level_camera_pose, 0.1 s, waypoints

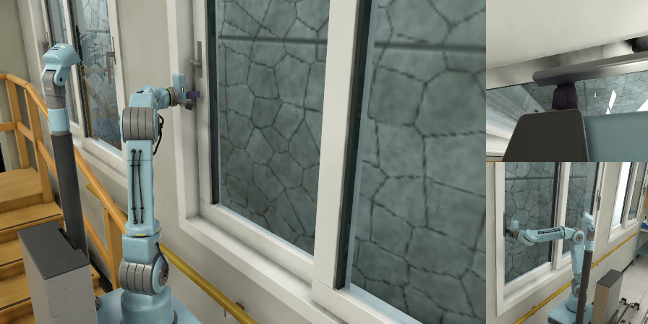R -171 249 1504, 79 0 62, 0 -100 0, 0. Base. Camera 1745, 0 32 95, 100 0 0
R457562626579500562500400500000 B500500500

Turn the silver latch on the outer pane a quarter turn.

R456562626579500562500400500017
